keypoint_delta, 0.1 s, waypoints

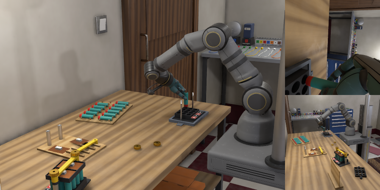R 176 491 1504, 67 72 -17, 27 -3 96, 6, tips 13 27 105, 13 53 106, 6 38 52. Base. Camera 573, -1 30 95, 100 3 0

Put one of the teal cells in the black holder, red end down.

R500510501502500503498500493t501513497i500490497m500500501 B500499500
